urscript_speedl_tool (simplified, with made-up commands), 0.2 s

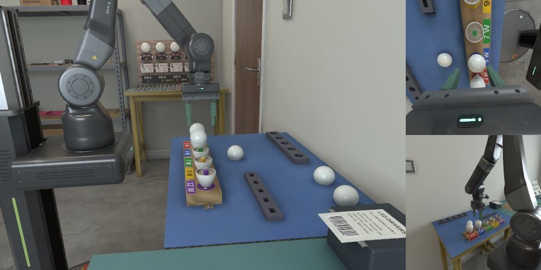R -10 222 888, 0 100 0, -100 0 -10, 62. Base. Camera 1148, -1 29 96, 100 2 0

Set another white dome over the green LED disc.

speedl(in_tool([0.001, -0.147, 0.013, 0.00, 0.00, 0.00]), a=5)
rq_move(111)
set_base([0.000, 0.000, 0.00])
